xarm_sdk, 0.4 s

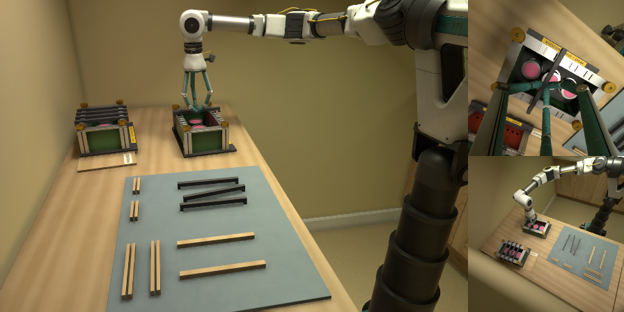R 468 -621 112, -2 -4 -100, 1 100 -4, 3, tips 0 -14 199, 5 3 197, -3 3 198. Base. Camera 683 558 521, -26 -86 -44, -96 28 1
arm.set_servo_cartesian([468.0, -621.4, 112.0, -178.0, -1.2, 179.6])
arm.set_gripper_position(15)
arm.move_thumb(0.0, -13.9, 198.9)
arm.move_index(4.9, 2.8, 197.3)
arm.move_middle(-3.3, 2.8, 197.7)
base.move(0.0, 0.0, 0.0)

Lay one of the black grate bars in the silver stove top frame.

arm.set_servo_cartesian([467.8, -621.5, 102.1, -177.9, -1.2, 179.5])
arm.set_gripper_position(53)
arm.move_thumb(0.0, 0.0, 194.9)
arm.move_index(-3.0, -6.2, 193.3)
arm.move_middle(6.7, -8.3, 192.7)
